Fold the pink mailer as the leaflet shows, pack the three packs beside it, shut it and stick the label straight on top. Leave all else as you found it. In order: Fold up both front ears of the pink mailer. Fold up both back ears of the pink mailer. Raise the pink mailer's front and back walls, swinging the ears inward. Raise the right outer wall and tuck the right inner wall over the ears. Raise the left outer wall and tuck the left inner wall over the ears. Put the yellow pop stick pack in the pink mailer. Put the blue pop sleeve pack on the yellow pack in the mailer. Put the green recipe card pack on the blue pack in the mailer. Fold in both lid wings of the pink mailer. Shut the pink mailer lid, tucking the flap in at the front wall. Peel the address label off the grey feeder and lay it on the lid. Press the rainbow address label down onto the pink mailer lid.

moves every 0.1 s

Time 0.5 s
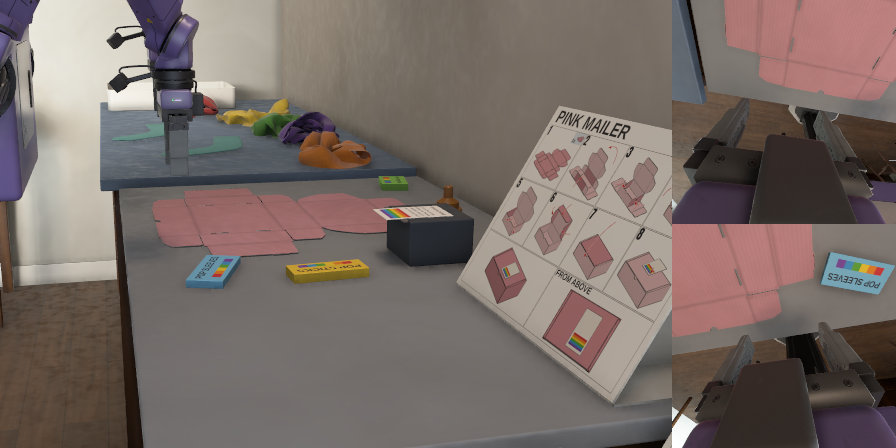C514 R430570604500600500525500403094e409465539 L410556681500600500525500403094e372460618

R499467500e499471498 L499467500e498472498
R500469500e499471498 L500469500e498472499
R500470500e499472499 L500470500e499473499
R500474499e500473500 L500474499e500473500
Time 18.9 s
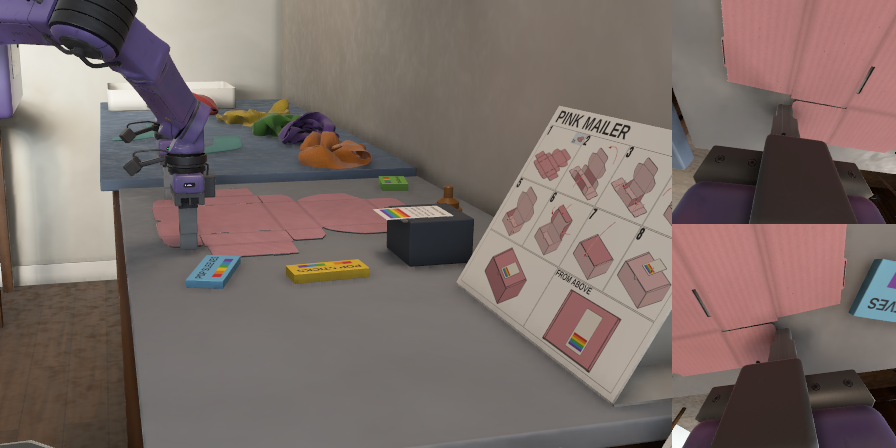C514 R434605605500600499525499403000e417508534 L409605701500600501525501403000e362505754

R497475509 L502476491e497492501
R496470514 L502470486
R494469518 L504469482
R493471523 L506471477498500500500
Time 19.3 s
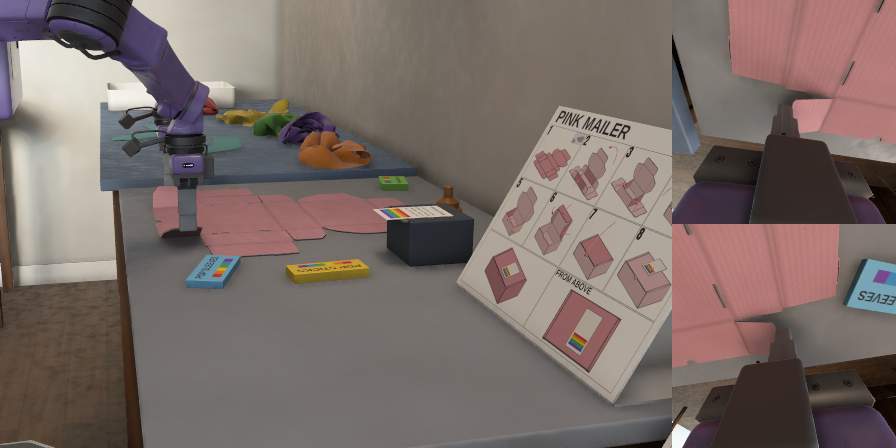C514 R433597607501600498525498403000e417505534 L409597699500600502525502403000e362501754

R494477523 L506477477
R499488505 L502488495
R505501484 L496500515e484504511
R508517473 L493517527e480512515
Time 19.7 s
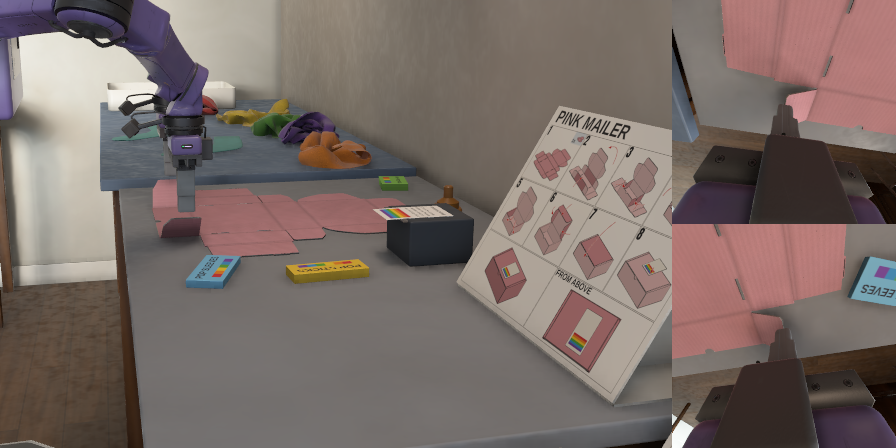C514 R432590610500600499525499403000e418502535 L410590696500600500525501403000e362498753

R506529475e489515483 L492528525e486518511
R503532486 L495533515e495517505
R501529494 L499529506
R501517499 L501518501
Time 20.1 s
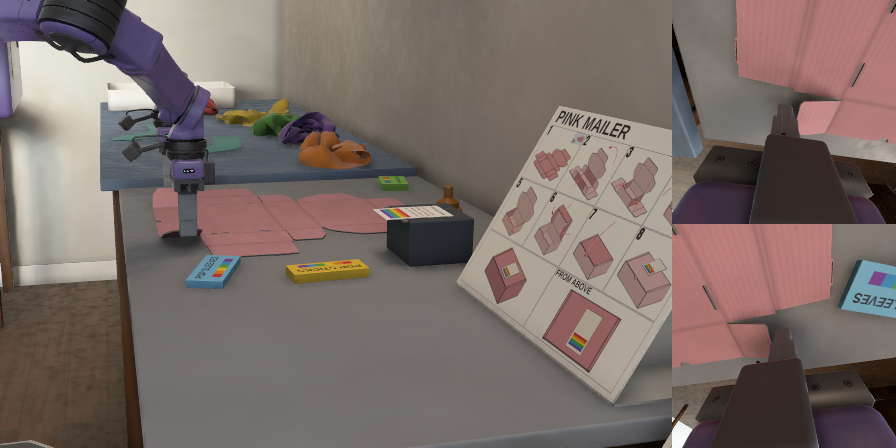C514 R434600604500600500525500403000e415507531 L408600702500600500525500403000e359503756

hold
hold
hold
hold
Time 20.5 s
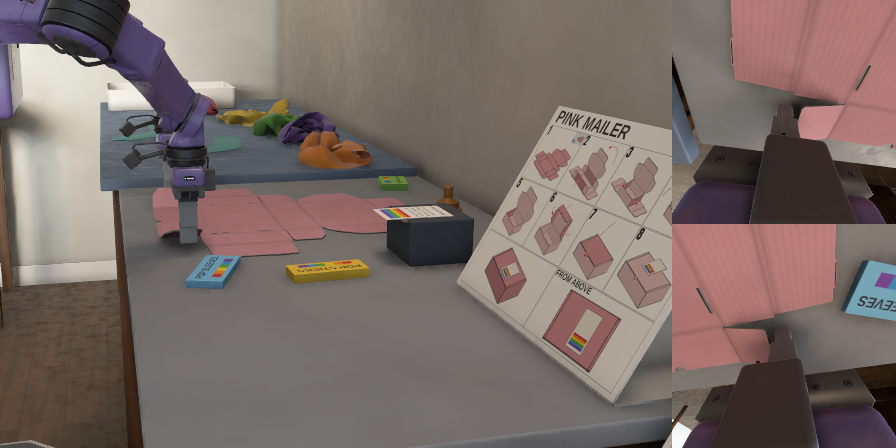C514 R434602604500600500525500403000e416507532 L408602702500600500525500403000e360504755

hold
R498502506 L501501494
R496502511 L502501489
R495495514 L502494485
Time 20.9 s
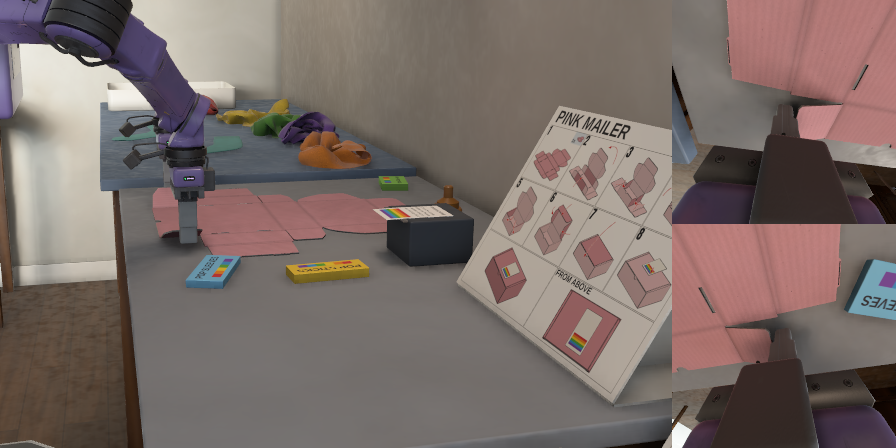C514 R433602605500600500525500403000e417507533 L409602700500600500525500403000e361504755

R496486513 L503485486
R495478517 L504478482
R494477522 L505477477e511490492
R492479527e510491517 L507480472e514492490
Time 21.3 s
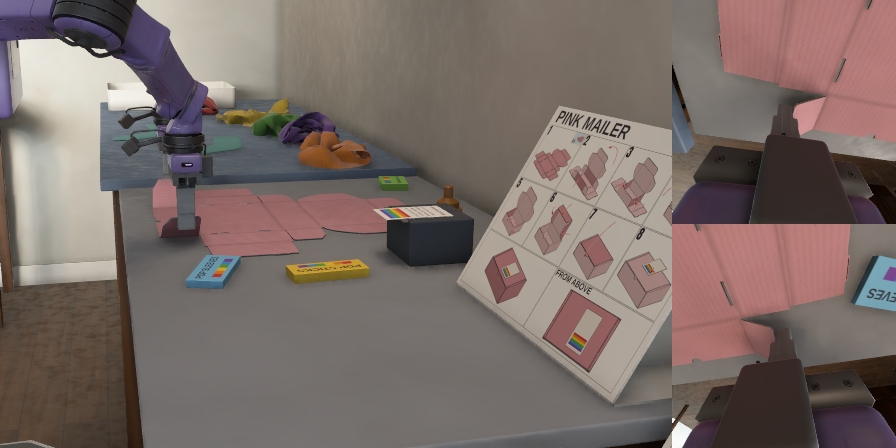C514 R432596610500600500525500403000e419504536 L410596695500600500525500403000e364501753

R492483530 L508484470
R492488530502500501500 L508489470498500500500
R493491529504500501500 L508491471496500499500
R492496529506500502500 L507497471494500498500
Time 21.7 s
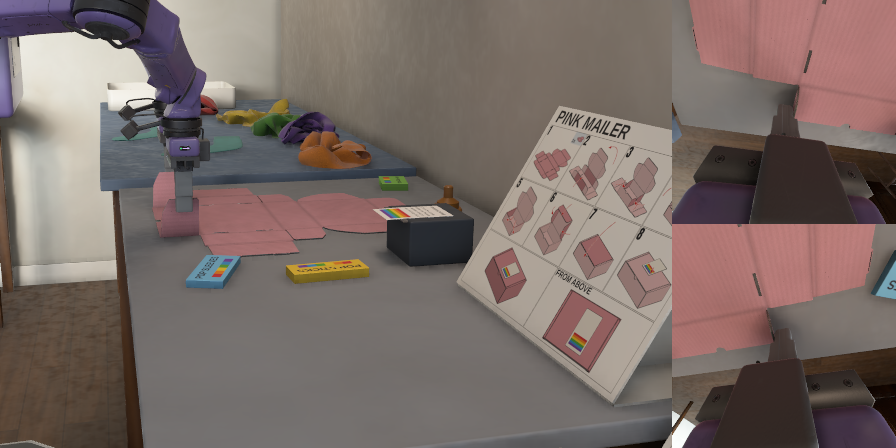C514 R429591620499600501525501403000e422502543 L413591686500600499525499403000e369499748

R492502529508500502500e505507511 L507502472492500498500e508509495
R492508528509500502500e505512510 L507509473491500497500
R493514526510500502500e504517507 L508514474490500497500
R494518523510500502500 L507518477490500497500
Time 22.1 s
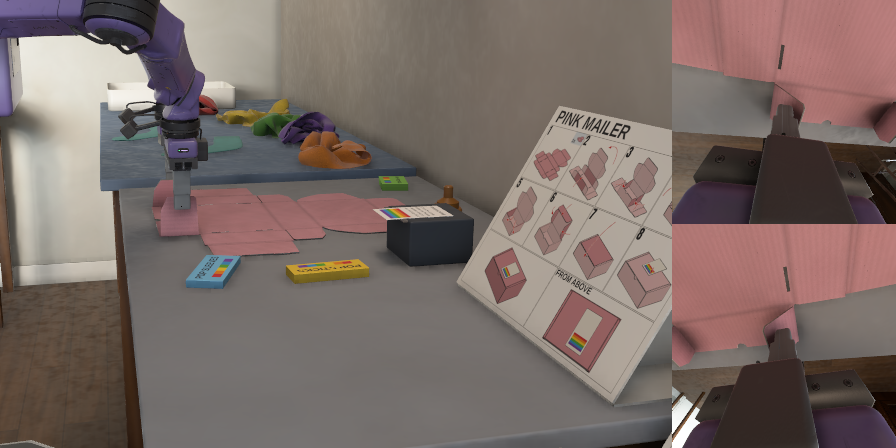C514 R427593629497599510525511404000e424505547 L415593676503599489525489404000e372502746

R494522520510500503500 L505521480491500497500
R496523515 L503522485493500498500
R497522511505500501500 L502522489
R498517506 L502518494e503514497
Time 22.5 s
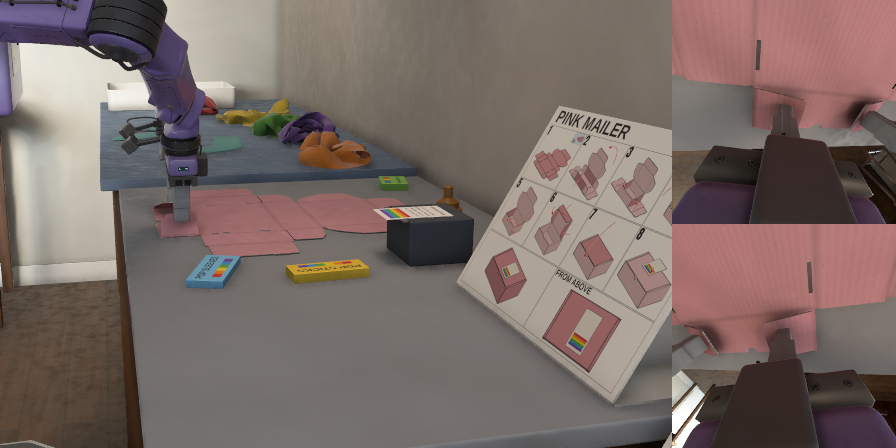C514 R426600635495598519525519405000e425510549 L416599671505598481525481405000e374508744

L501510497499500500500
R499492501 L500492499
R499476500 L500476499
R500459500498500500500 L501459500501500500500
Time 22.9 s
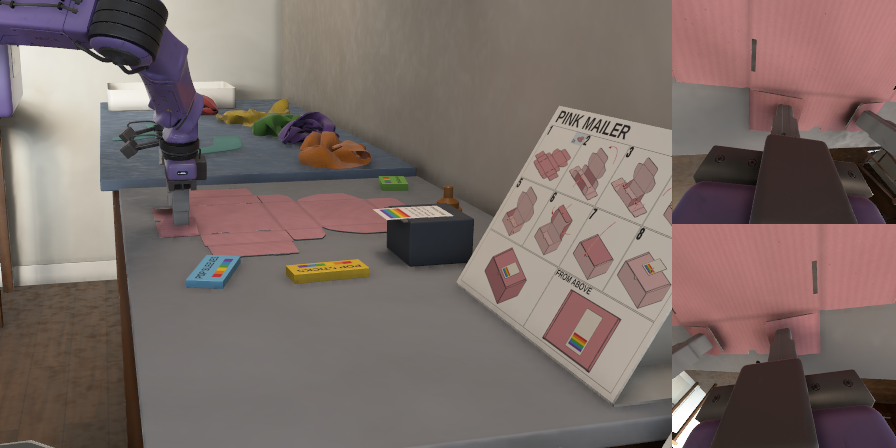C514 R425600636495598520525521405000e425510549 L416600670505598480525480405000e374508744

R504451499497500499500e498475496 L503451502503500500500e496472502
R521459496496500499500e498481495 L516459514e494479504
R542473492e497491495 L532473528503500501500e496491503
R562489486497500500500e499498498 L546489543503500501500e497501503
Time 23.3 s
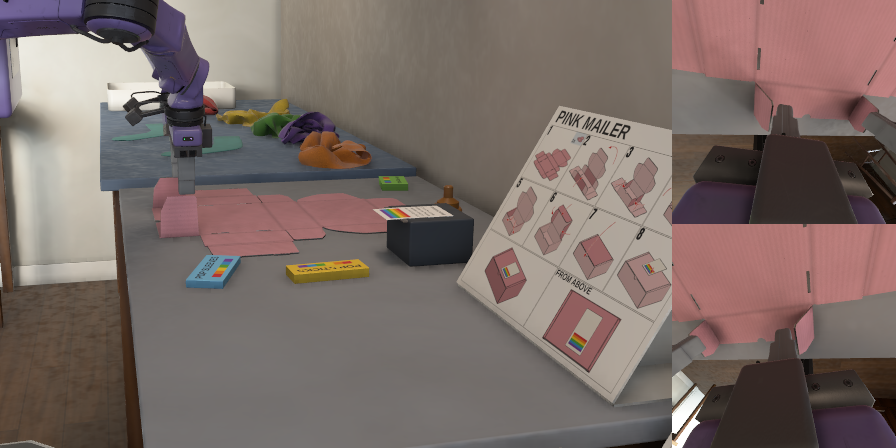C514 R428587635496598517525518405000e424503547 L419587672505598483525482405000e372501746

R571499482496500500500e500502501 L552499551503500502500e501505500
R572505477494500499500e503504506 L550505556505500502500e505508496
R570507474493500498500e504505510 L547507559507500502500e508507493
R569508471492500497500e505506514 L545508560509500502500e511509490
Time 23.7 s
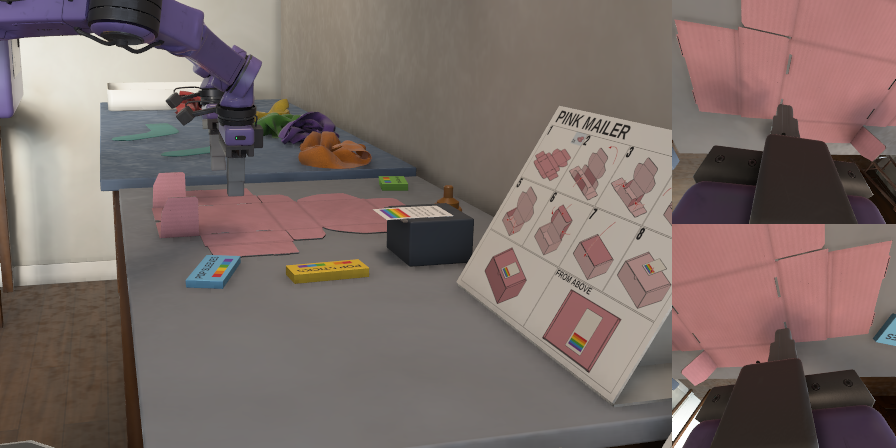C514 R454587627496599511525512404000e425504548 L438587691503599488525488404000e373503745

R568510471491500497500e507507519 L545510560510500502500e515511485
R567516473491500497500e508511524 L545515557509500502500
R563520478493500497500 L543521551508500501500
R548522485 L533523538
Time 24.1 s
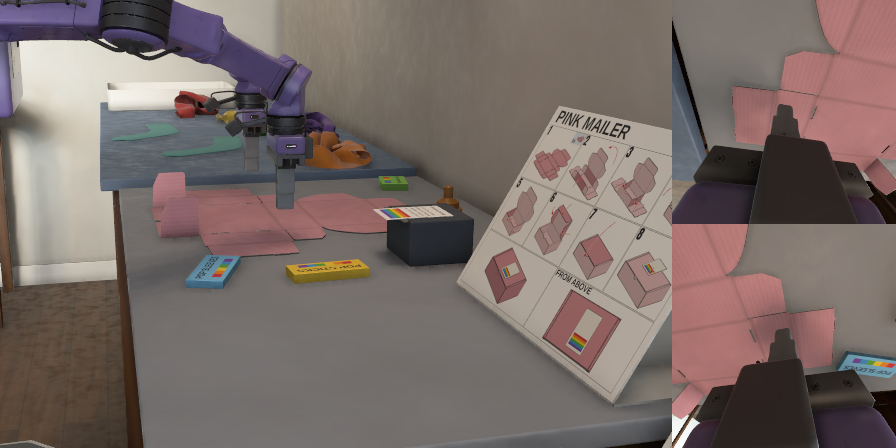C514 R476591618498600502525502403000e427508556 L453591710500600497525497403000e379508739

R532519492 L523519523503500500500
R515512497499500499500 L511512510
R505506499 L504506503
hold
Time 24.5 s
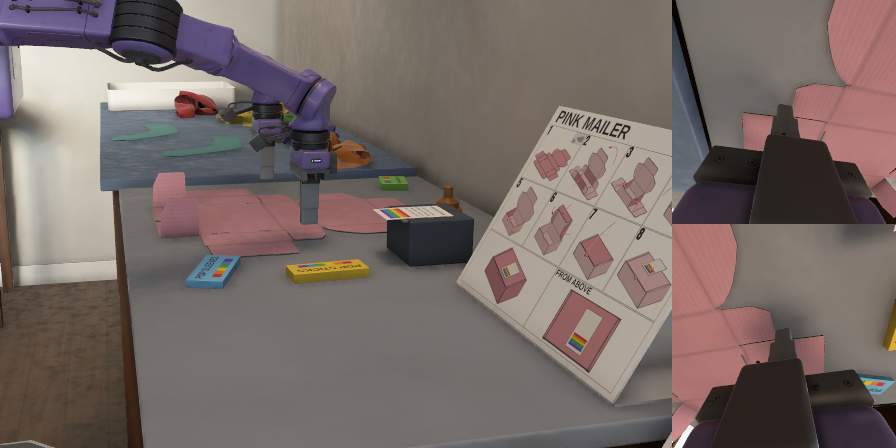C514 R484596616499600500525501403000e428512561 L459596716499600499525500403000e382512734

R500500500
hold
hold
hold
R500513502 L500513499
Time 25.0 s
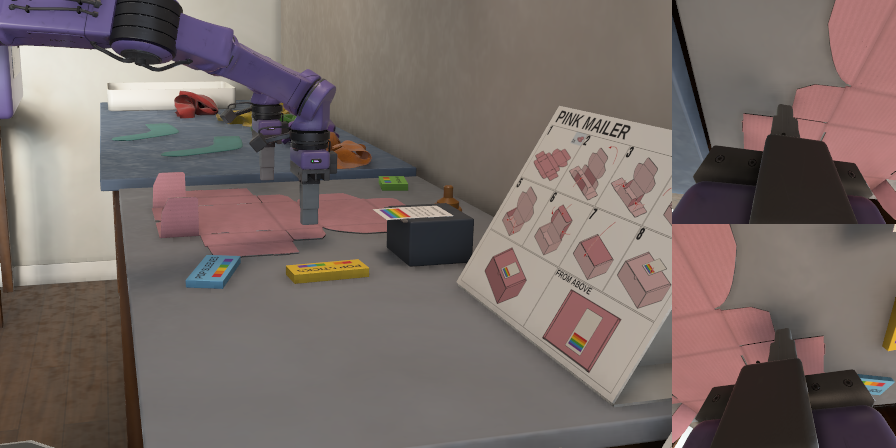C514 R485596616500600500525500403000e428511561 L459596716500600500525500403000e382512734

R501524503 L500524499
R500528503e500516510 L500527499
R501520502e500513507 L501519499
R499511502e499509502 L501511498
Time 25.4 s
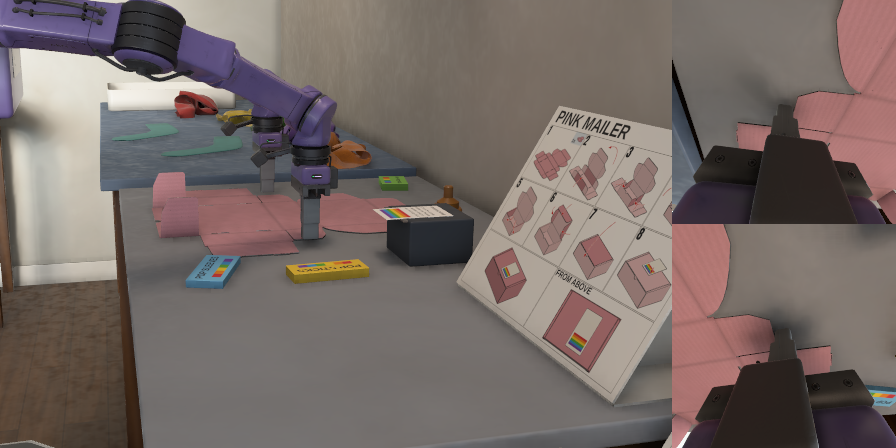C514 R485604617499600500525500403000e429516564 L459604716499600500525500403000e383516732

R498506503e500505503 L501506497
R497504505 L501504495
R498502507 L502502493
R498498507 L502498493
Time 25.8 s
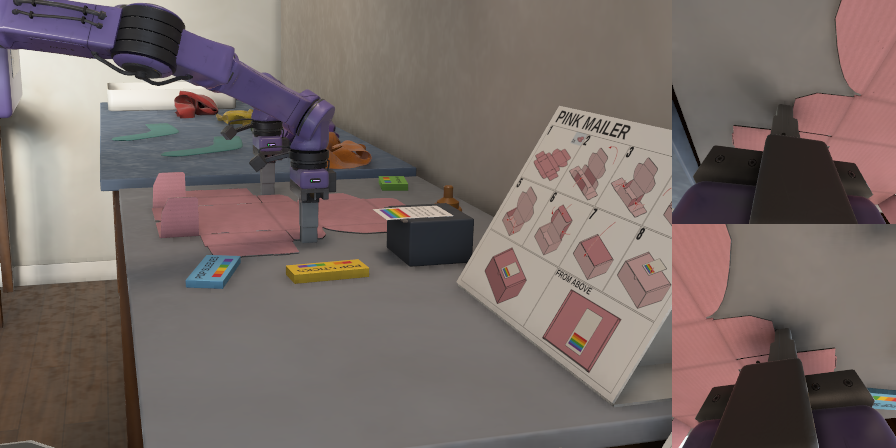C514 R484605618500600500525500403000e429517565 L459605715500600500525500403000e384517731

R499493505 L502493494
R499484506 L502484493
R498476509 L502475490e499489504
R495469514 L502469486
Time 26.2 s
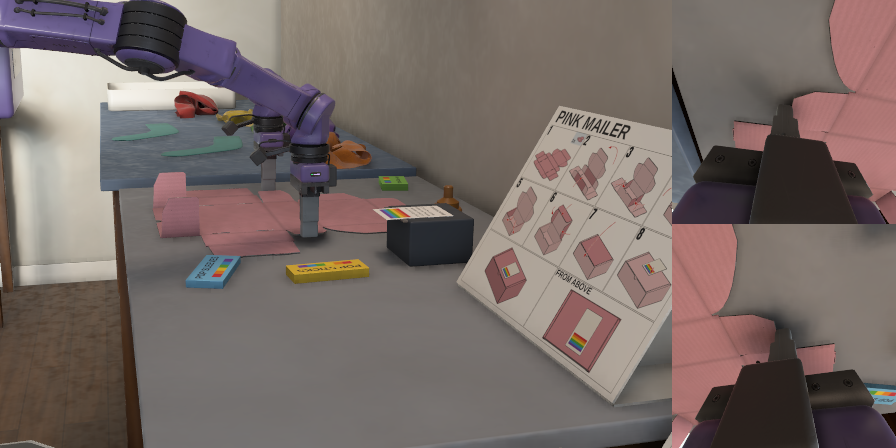C514 R484601619500600499525499403000e429514565 L460601714499600501525501403000e384515731

R494468518 L504468482
R493471523 L506472477
R494477523e501491507 L506477477
R499488505e500496498 L502488494
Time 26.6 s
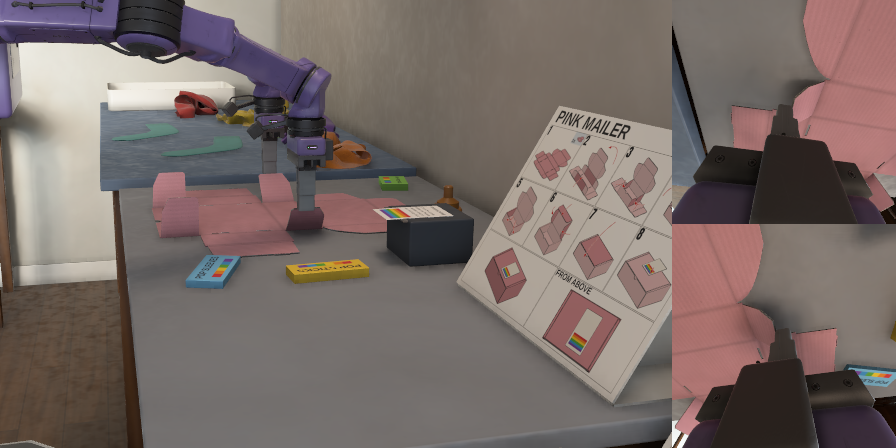C514 R483592623500600499525499403000e429509566 L461592709500600501525501403000e385510730

R504500485e499502488 L496500515
R508517473e498509485 L493517527
R507529475e498515490 L493529526
R504533485e499516499 L495533514
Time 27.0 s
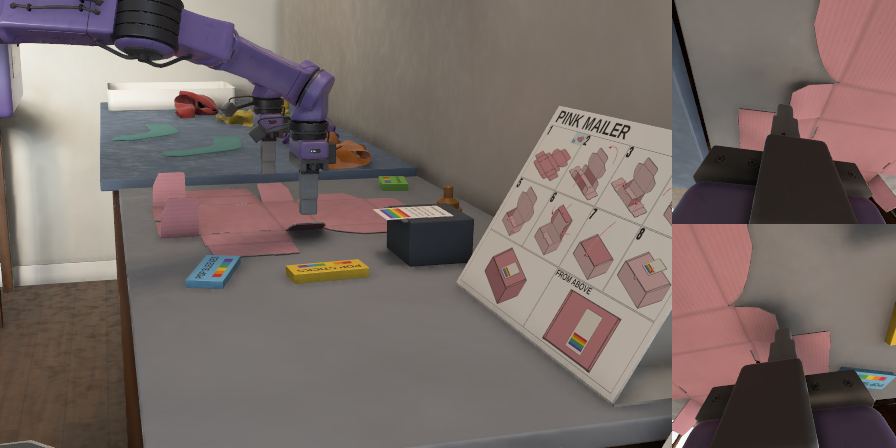C514 R484594619500600500525500403000e429511563 L459594713500600500525500403000e383511733

R502528494e499515502 L498529507
R500518499 L500518500
hold
hold
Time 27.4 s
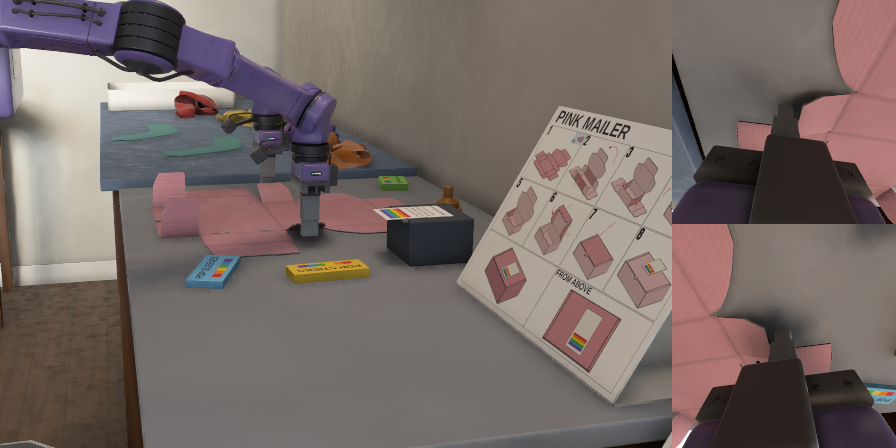C514 R485602617499600500525500403000e429515563 L459602715500600500525500403000e383515732

hold
hold
hold
R499502505 L501501495
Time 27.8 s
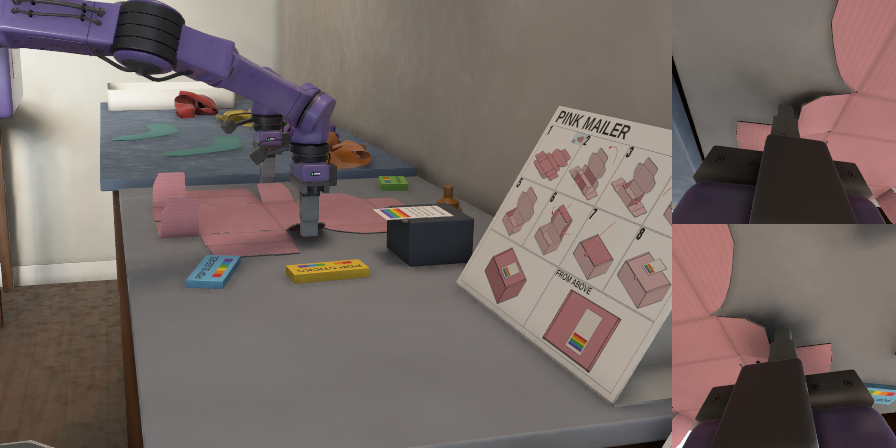C514 R485602617500600500525500403000e429515563 L459602715500600500525500403000e383515732

R497502510 L502501489
R496496514 L503494485
R496486514 L504485485
R495478517 L505478482e502491497
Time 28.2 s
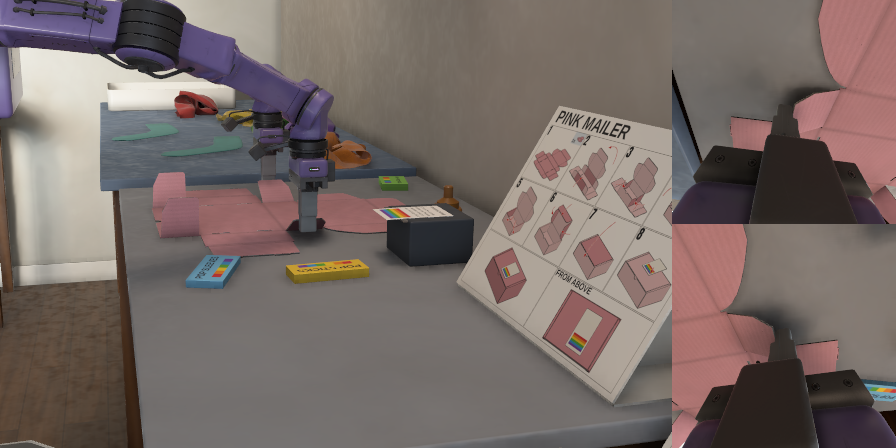C514 R484599621500600500525500403000e429514565 L460599711500600500525500403000e384514731

R494476522 L506477477
R492479527 L507480473
R492482530 L508483470
R492488531502500500500e502497516 L509489469498500500500
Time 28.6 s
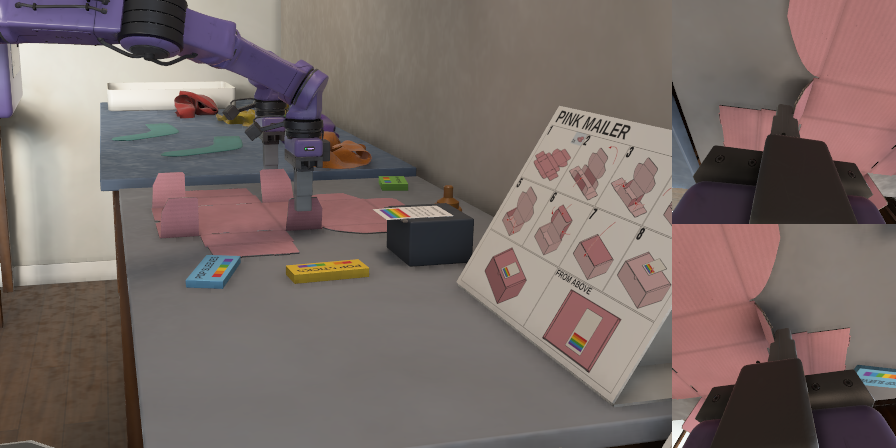C514 R482593628500600500525500403000e430510568 L462593704500600500525500403000e386511728

R492491530503500501500e501502514 L509492470496500499500
R492497529506500501500 L508497471494500498500
R491502529508500502500 L507502472492500497500
R492508528509500502500 L507508473491500497500
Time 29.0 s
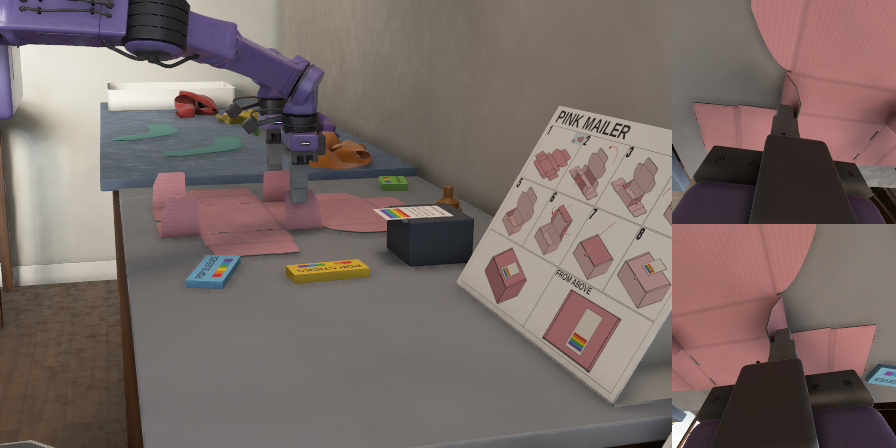C514 R479592639498600506525507403000e430511572 L465592693502600493525493404000e388511724

R493513527510500503500 L507514474490500497500
R494518524510500503500 L506519476490500498500
R495522519509500502500 L505522480491500498500
R495523515507500502500 L504523485493500498500
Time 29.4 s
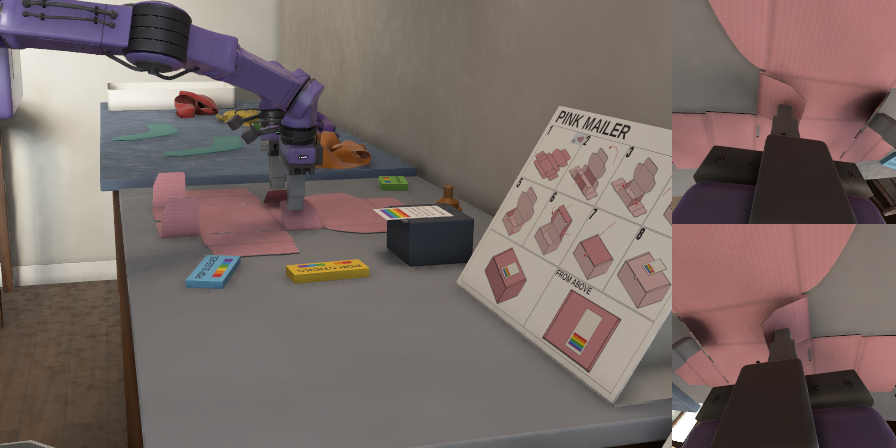C514 R477598647495598517525518405000e429516575 L467598685504598482525482405000e389516721

R497522510 L503522490
R498518506 L501518494
R499510503501500500500 L501510497e500509495
R499493501e500499496 L500492499e499499503
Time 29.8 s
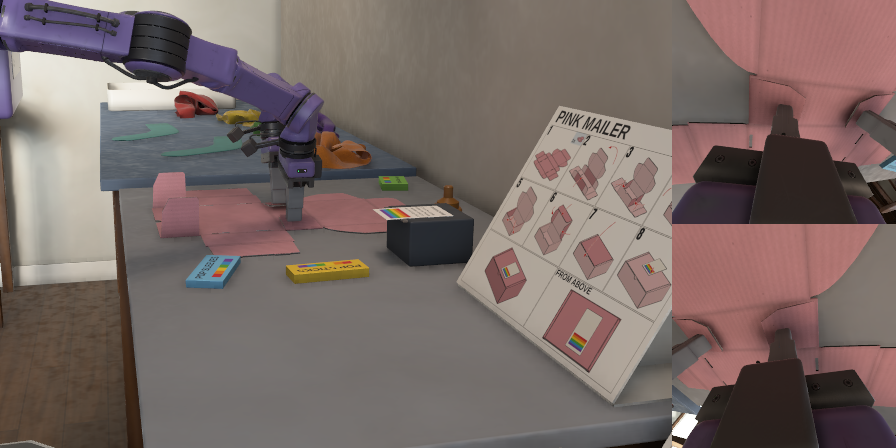C514 R476602649495598520525520405000e429519578 L467602683505598480525480405000e389520719

R499476501e502490492 L500476499e498489508
R500459501498500499500e503480491 L500459500501500501500e498477511
R496451502497500498500 L500450501503502500500e501473509
R476462511497499495500 L498457504505514499500
